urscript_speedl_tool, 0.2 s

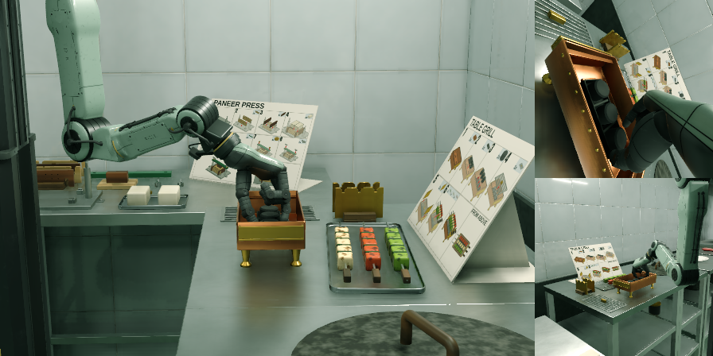R 1 442 1522, 18 91 -36, 91 -2 40, 31, tips 19 21 149, 20 91 150, 8 52 89, -14 48 80. Base. Camera 529, 0 23 97, 100 1 0

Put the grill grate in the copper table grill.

speedl(in_tool([-0.044, 0.002, -0.101, 0.00, 0.00, 0.00]), a=5)
rq_move(186)
set_thumb([0.000, 0.000, 0.000])
set_index([0.000, 0.000, 0.000])
set_middle([0.000, 0.000, 0.000])
set_ring([0.000, 0.000, 0.000])
set_base([0.000, 0.000, 0.00])
